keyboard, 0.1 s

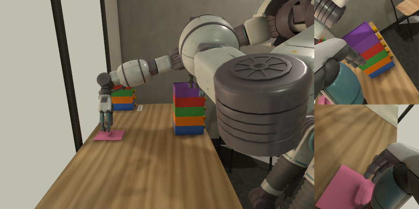R -276 449 1043, 2 100 1, -4 1 -100, 61, tips 21 18 153, 30 98 155, 6 99 154. L 160 202 824, 0 100 -1, 1 -1 -100, 119, tips 22 18 149, 29 -130 153, 5 -136 151. Base. Camera 509, -1 31 95, 100 3 0

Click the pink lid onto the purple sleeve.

R> d1 f6 s1
